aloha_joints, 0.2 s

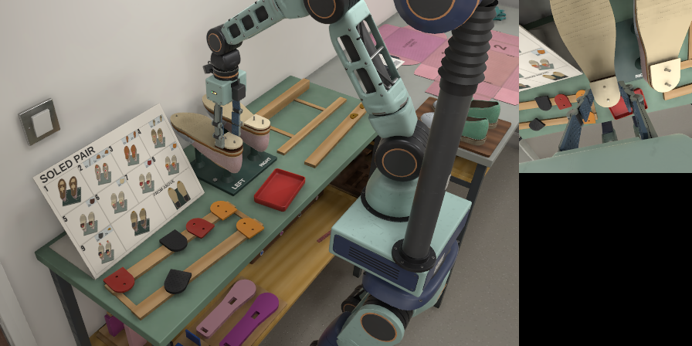R joints -15 26 -17 102 10 53 -6, 514 13 172, 1 1 -100, 0 -100 -1, 57. Torso joints 411. Base. Camera -278 934 1006, 47 -63 -62, -80 -60 0
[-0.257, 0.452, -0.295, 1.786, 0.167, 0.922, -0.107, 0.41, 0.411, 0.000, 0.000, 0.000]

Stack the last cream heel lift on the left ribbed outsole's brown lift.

[-0.256, 0.459, -0.292, 1.792, 0.170, 0.908, -0.110, 0.36, 0.411, 0.000, 0.000, 0.000]
